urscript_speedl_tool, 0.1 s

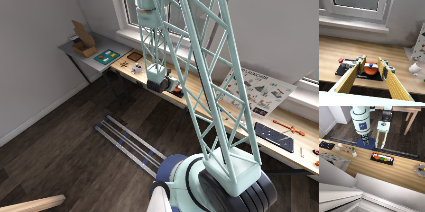R 136 623 648, 44 58 68, 83 1 -55, 48. Base. Camera 805, 0 84 54, 100 0 0

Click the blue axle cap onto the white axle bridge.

speedl(in_tool([0.019, 0.001, -0.102, 0.05, 0.00, 0.00]), a=5)
rq_move(128)
set_base([0.000, 0.000, 0.00])
